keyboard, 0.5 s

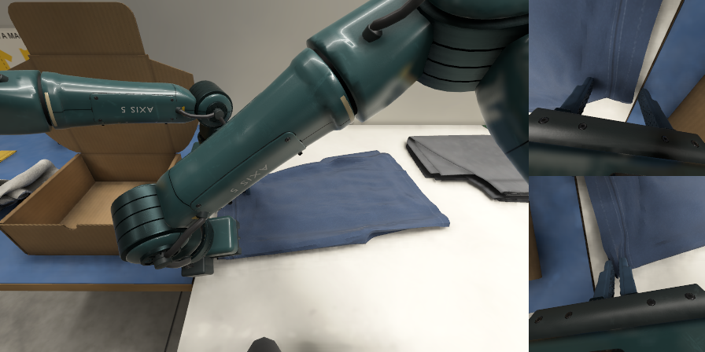R -79 360 253, 14 87 47, 98 -18 3, 9. L -77 356 408, 6 99 11, -100 6 0, 70. Base. Head 0 38. Camera 1186, 0 61 79, 100 0 0

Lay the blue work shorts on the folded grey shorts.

R> x5 L> f16 s1
